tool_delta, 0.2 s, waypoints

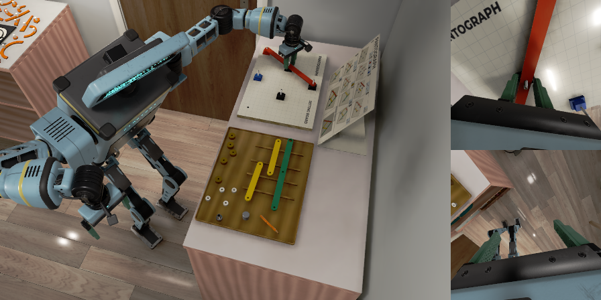R -374 1003 494, 0 100 0, -62 0 -78, 110. L 251 1188 1362, 0 100 0, -80 0 -60, 32. Base. Camera 1239, -3 80 59, 100 4 0

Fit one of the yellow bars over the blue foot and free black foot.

L501501478500500500500 B500500500
